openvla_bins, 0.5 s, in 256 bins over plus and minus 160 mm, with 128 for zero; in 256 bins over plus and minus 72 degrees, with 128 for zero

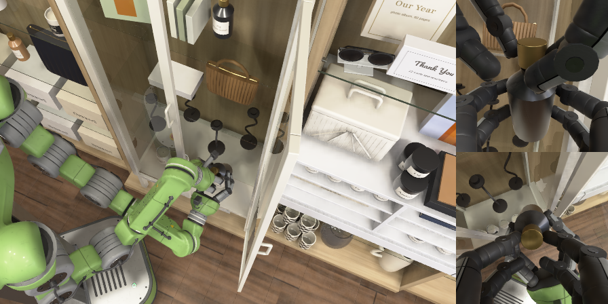R -56 73 1320, 27 6 96, 72 65 -24, 23, tips 18 -19 147, 18 20 147, -18 17 147, -18 -17 146. L -25 65 1382, 44 -87 21, 89 38 -27, 43, tips 19 28 146, 18 -30 146, -18 -32 146, -18 30 146. Camera 2237, 3 -43 -90

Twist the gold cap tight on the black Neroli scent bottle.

128 128 128 128 128 128 49 128 128 128 128 128 128 128 122 128 128 133 128 128 128 128 128 128 128 57 128 128 128 128 128 128 128 128 128 128 128 128
